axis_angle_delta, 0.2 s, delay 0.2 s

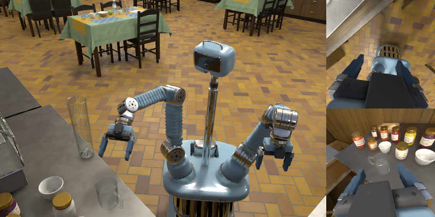R 471 -410 151, 90 -9 -42, -10 -99 0, 94. L 425 203 102, 0 0 -100, 0 -100 0, 94. Camera 1234 -152 843, -85 -8 -52, -9 100 0

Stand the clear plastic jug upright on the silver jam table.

done
